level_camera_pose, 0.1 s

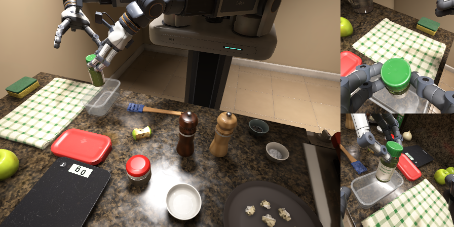R -301 306 651, 31 46 -83, -77 -39 -50, 126, tips 0 -75 146, 12 74 147, -12 74 147. L -232 317 564, -74 66 -15, -20 0 98, 31, tips 0 24 145, 12 -26 147, -12 -23 146. Camera 493, 1 69 72, 100 -1 0
R425577413531546417423461450126t500500500i500500500m500500500 L442579391426566485480500598031t500500500i500500500m500500500

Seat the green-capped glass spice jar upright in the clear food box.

R425576413531546417423461450126 L442580391426566485480500598016t500487495i500513496m500509498
